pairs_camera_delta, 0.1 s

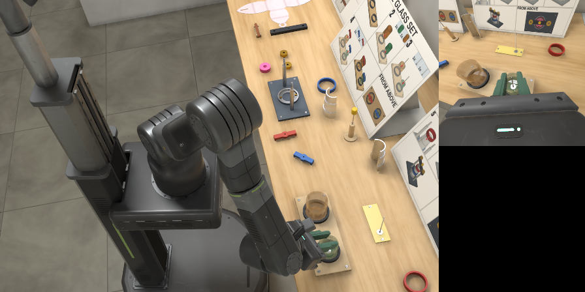R 265 229 1235, 78 0 62, 45 68 -58, 21. Camera 1226, -11 -60 -79

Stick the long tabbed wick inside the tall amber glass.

position x=+9 y=-15 z=-16 rotation rx=-0.1 ry=-0.9 rz=-1.2
